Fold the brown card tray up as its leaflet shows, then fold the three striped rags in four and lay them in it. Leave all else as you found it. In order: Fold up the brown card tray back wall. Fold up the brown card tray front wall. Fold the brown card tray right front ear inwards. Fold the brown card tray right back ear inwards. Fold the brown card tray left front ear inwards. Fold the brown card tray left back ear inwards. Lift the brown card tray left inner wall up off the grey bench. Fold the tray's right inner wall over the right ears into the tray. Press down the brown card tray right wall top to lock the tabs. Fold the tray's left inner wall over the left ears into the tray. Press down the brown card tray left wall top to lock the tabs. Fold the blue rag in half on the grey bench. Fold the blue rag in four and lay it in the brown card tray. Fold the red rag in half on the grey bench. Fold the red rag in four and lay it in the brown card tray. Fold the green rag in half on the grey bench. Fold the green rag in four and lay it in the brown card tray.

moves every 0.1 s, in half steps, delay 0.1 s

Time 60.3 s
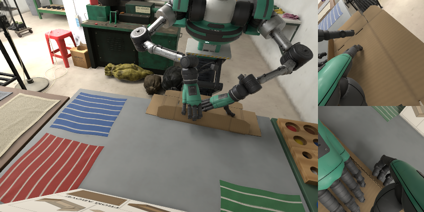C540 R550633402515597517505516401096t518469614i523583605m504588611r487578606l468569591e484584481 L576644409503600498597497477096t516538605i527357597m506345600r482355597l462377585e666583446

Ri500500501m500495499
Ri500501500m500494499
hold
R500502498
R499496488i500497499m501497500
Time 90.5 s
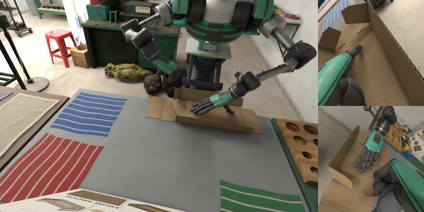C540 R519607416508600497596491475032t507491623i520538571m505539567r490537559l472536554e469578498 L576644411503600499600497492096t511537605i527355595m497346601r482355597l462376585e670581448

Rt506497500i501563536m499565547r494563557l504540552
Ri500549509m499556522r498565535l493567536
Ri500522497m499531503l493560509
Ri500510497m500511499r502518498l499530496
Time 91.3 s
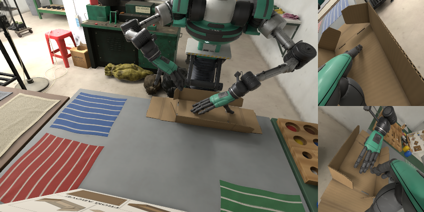C540 R519607416508600497596491475096t515488623i521602625m504606625r488606621l472602604e469578498 L576643412504600500600496492096t514537606i527355595m495348603r482355597l462376585e671581448

L508438499m513497497
R516502499 L514438501500496502500m510496496
R545510493502496504500 L526444504500488506500m501499498
R569518489502492506500 L536450504499484510500
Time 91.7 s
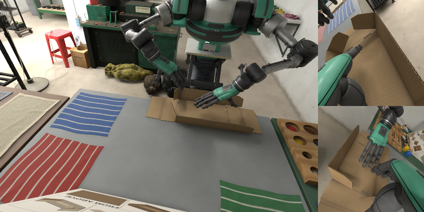C540 R521608416508600497596491475096t515488623i521604625m504606625r488607621l472602603e470579496 L579631411503600500600497495096t515537606i527355595m507347602r482355597l462376584e676576449

R577518487502492506500 L540450505499482514500m498500500
R577518489502494506500 L540450503499482514500
R575518489502492506500 L538450505501482514500
R573518489500492506500 L538452505501482512500
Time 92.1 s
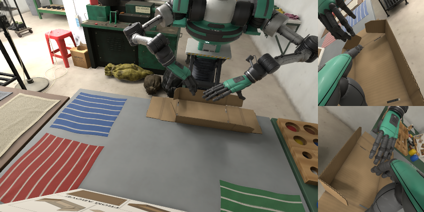C540 R534611414504600499598496479096t515488623i521604625m504606625r488607621l472602603e475581490 L585622412495600498600505506096t515537606i527355595m505347602r482355597l462376584e684574454

R573518489500492506500 L538452505501480512500
R561524492500494506500 L535462510499478512500
R536536496 L531480520497474510500
R512546499 L526496528497472508500
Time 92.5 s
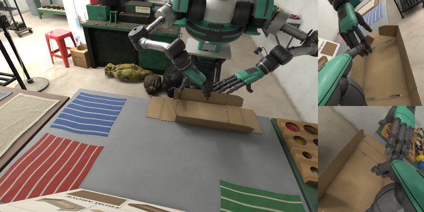C540 R550616411500600500599500485096t515488623i521604625m504606625r488607621l472602603e483583481 L593612413486599497596515522096t515537606i527355595m505347602r482355597l462376584e696569464

R504550500 L522500530497470508500
R504550500 L522500530497470508500
R506550500 L524502530495470508500
R506548498 L524502530495470508500
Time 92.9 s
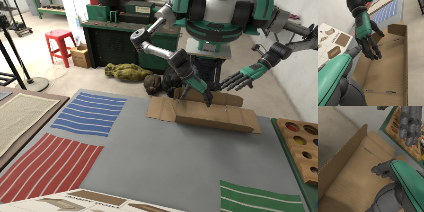C540 R551626411500600500599500485096t515488623i521604625m504606625r488607621l472602603e485587483 L598612419482598491589521541096t515537606i527355595m505347602r482355597l462376584e704565474

R506548498 L522502530497468508500
R504538500 L517500523500476506500
R502520500 L509500513500488504500
hold
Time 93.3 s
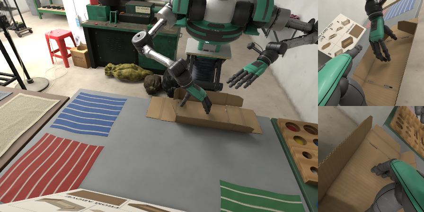C540 R552634411500600500599500485096t515488623i521604625m504606625r488607621l472602603e486589483 L602612423479597485579525556096t515537606i527355595m505347602r482355597l462376584e707562480

hold
hold
hold
R500498502
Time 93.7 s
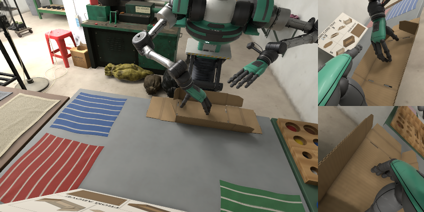C540 R552635411500600500599500485096t515488623i521604625m504606625r488607621l472602603e486590483 L602612424479597485578526557096t515537606i527355595m505347602r482355597l462376584e707561481

hold
R500498502
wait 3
Lt488491507i497512512m499512511r502512512l504505507
Lt489482513i496509510m499514513r503513512l506508509
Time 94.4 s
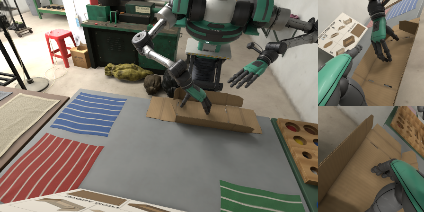C540 R552635411500600500599500485096t515488623i521604625m504606625r488607621l472602603e486589483 L602612424479597485578526557096t515537606i527355596m505347602r482355597l462376584e707561481

Lt490478513i496512511m499514512r503513512l505507508
Lt494480509i498513510m499515510r501514510l501511509
Lt498481505i501514510m498516509r498515509l495513509
Lt499486503i504515509m497516508r494516509l495514509
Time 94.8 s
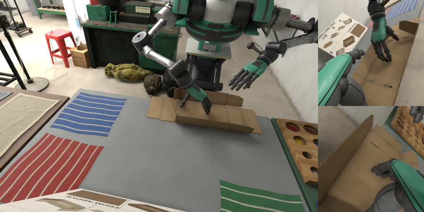C540 R552635411500600500599500485096t515488623i521604625m504606625r488607621l472602603e486589483 L602612424479597485578526557096t502513621i523372611m503367618r485373614l467388597e707561481

Lt501491502i505515508m499517507r496516507l496514507
Lt500499501i504516507m502517506r498517506l497515506
Lt500502500i502516506m503517505r501517505l499515505
Lt500501499i500516505m502517504r502517504l502514504
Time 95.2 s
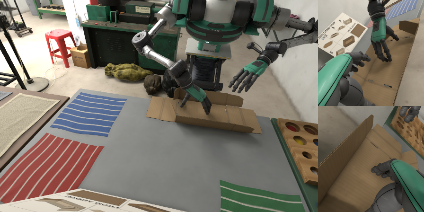C540 R552635411500600500599500485096t515488623i521604625m504606625r488607621l472602603e486589483 L602612424479597485578526557096t502502624i528388620m502385627r481392622l462405606e707561481

Lt500497499i499516503m501517502r502517502l504513503
Lt501493500i498516502m500517501r502517501l505513502
Lt501493500i498516501m500517500r502517500l505513501
R500502500 L500500502496496504500t501495500i498516500m500517499r502516499l506513500
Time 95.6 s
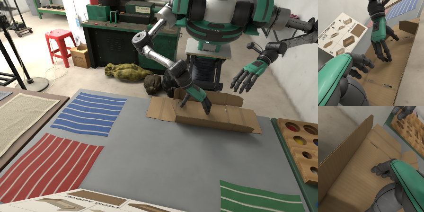C540 R552635411500600500599500485096t515488623i521604625m504606625r488607621l472602603e486589483 L602612424479597485578526557073t503499623i527411626m504409630r483416626l466424611e707561481

R500504500 L502502506491490509500i498516499m500517498r503516498l506513499
R500508502 L503506512487484513500i498516498m500517497r503516497l505513498
R500508502 L503504512489486513500i498516497m500516496r502516496l505513497
R500508500 L502502506493492510500i498515495m501516494r502515495l505512496
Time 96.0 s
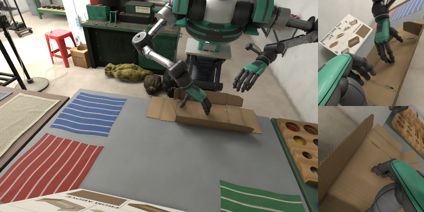C540 R552636411500600500599500485096t515488623i521604625m504606625r488607621l472602603e486590484 L602613425474594477572534561049t504495623i524431625m504431628r487436623l473441610e709560485

R500512500 Li498515494m501515493r502515494l505512495
R500514500 L500502498i498514493m500515492r502514493l504512494
Li498513493m500514492r502513492l504511494
Li498513492m500513491r502513491l504510493
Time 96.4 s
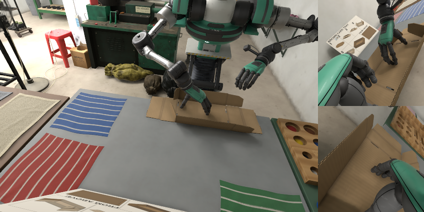C540 R552636411501600499599498485096t515488623i521604625m504606625r488607621l472602603e486590484 L603613425472593475569537562030t504495623i522450617m505450619r489455616l478456603e709559485

Li498512491m500512490r501512490l504510492
Rm499501501 Li498511490m500511489r501511490l503509491
Li499509491m500510489r502510489l503507492
Rm499502501 Li499506492m501509488r502509489l502504494
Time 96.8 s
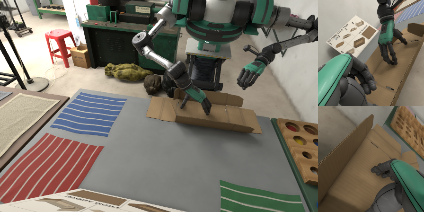C540 R552636411502600499599498485096t515488623i521604625m504606625r488607621l472602603e486590484 L603613425472593475569537562015t503495623i519465606m505465607r491470604l483468593e709559485

L500500498i500503494m501507489r501506490l501502495
L500500496i500502495m500504491r500504492l501501496
Rm499502501 Li500501495m500502493r500502493l501501496
Li500501495m500500494r500502494l501500496
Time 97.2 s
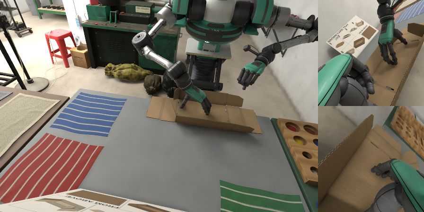C540 R552636411502600499599498485096t515488623i521604625m504606625r488607621l472603603e486590484 L603613425472593475569537562008t503495623i519470598m505474593r492476594l484473585e709560485

Rl500502499 Li500500496m500500495r500501494l501500496
Rm499503501 Li500500495m500499495r500501494l500500496
L500502500500502500500i500500495m500499495r500500495l500500496
L500508506498510502500i500500495m500499495r500500495l500500496
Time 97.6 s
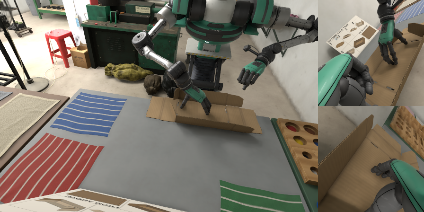C540 R552636411502600499599498485096t515488623i521604625m504606625r488607621l472604602e486590484 L603613425472593475569537561008t504495623i519471591m505473586r492477588l484473579e709560485

L499516510498520504500i500500495m500499495r500499495l501499496
L499520514498526504500i500500495m500499495r500499495l501499496
Rm498503500 L499522512498524504500i500499495m500498495r500499495l500499496
L499528508495514508500i500499496m500498496r500499495l500499496
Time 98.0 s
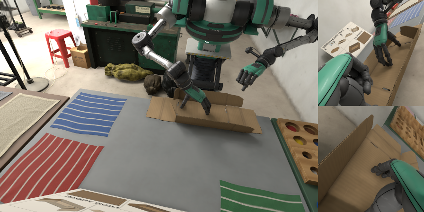C540 R552636411502600499599498485096t515488623i521604625m504606626r488607621l472604602e486590484 L602616428467592478576540551009t504495623i519470585m505472580r492477582l484472573e710559487

L502534500493506512500i500499496m500498496r500499495l500499496
Rm498504500 L502536500493502512500i500499496m500498496r500499495l500499496
L502532500495500510500i500499496m500498496r499498496l500499496
L502528502495500510500i500499496m500497496r499498496l500499496
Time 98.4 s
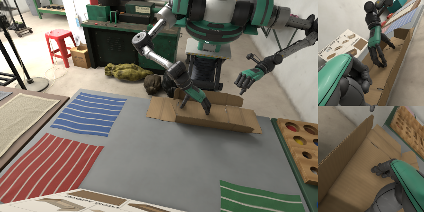C540 R552636411502600499599498485096t515488623i521604625m504606626r488607621l472604602e486590484 L602623429460588475576547545011t504495623i519469579m505469574r492475576l483471568e709561487

L500526500495500510500i500498496m500497496r499498496l500499496
L502526500495500508500i500498496m500497496r500498496l500498496
L502520500i500498496m500497496r500498496l500498497
L502510500498500502500i500498496m500497496r500498496l500498497
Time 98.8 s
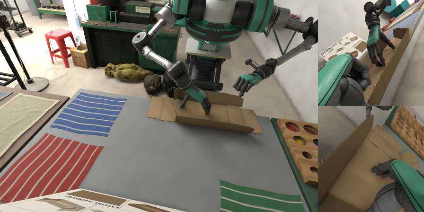C540 R552636411502600499599498485096t515488623i521604625m504606625r488607621l472604602e486590484 L602628429455585473573553544014t504495623i519467574m505465569r492473571l482469563e709566489

Li501498496m500497497r499498496l499498497
Rm499503500 Li501498496m500497497r499497496l499498497
Li501497497m500497498r499497497l499498497
L501502490i500497497r500497497l499498497
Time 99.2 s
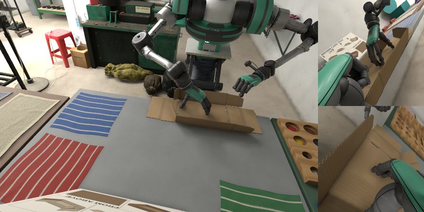C540 R552636411502600499599498485096t515488623i521604625m504607625r488607621l472604602e486590484 L602628429455585472573553544017t504495623i520464569m505461565r491470566l481467559e709567489

Rm499503500 L498502472i500497497r500497497l500498497
L495502454i500497497r500497497l500497497
L494498445500504500500i500497497r499497497l499497498
L495492448500512502500r499497497
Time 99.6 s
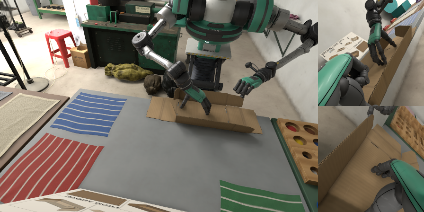C540 R552636411502600499599498485096t515488623i521604625m504607625r488607621l472604602e486590484 L601629423454585472573553543020t504495623i520460565m505460564r491467562l480463555e707569485

L493482451498520504500t496498499r499497497
L487480459498524504500t493496499r500497498
Rm500500501 L476480466498526504500t493497499
Rm501499501 L468484472498526504500t496498499l501500500
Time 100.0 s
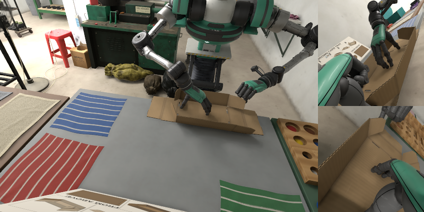C540 R552636411502600499599498485096t515488623i521604625m503610625r488607621l472604602e486590484 L599626414449583478577555532020t500495622i520458564m505460564r490463559l479462555e704571478

Rm501498501 L461486479500526504500t498499499
Rm502497501 L457490485500524502500
Rm502496501 L452494493500524502500e467514456
L450498503500524500500
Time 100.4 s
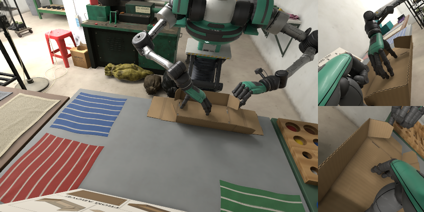C540 R552636411502600499599498484096t515488623i521604625m503610624r488607621l472604602e486590484 L591623411444582487580557518020t497494621i520458564m505460564r491462559l479462554e698575469

Rm502495502 L451500511500524500500t500498500
L455504517500524500500
Rm502494502 L459508521500524500500
L462510526500522500500t500499500
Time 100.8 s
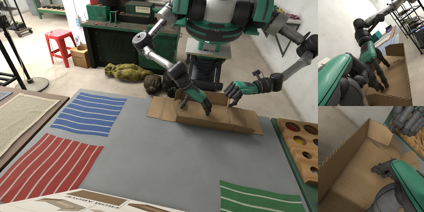C540 R552636411502600499599498484096t515488623i521604625m503609625r488607621l472604602e486590484 L581624414443582497582558504019t497493621i520458564m505460564r491462559l479462554e691578462

Rm502493502 L472510524500516500500
L485506513500508500500
Rm502493502 Lt500499500
Rm502492502 Lt500498500
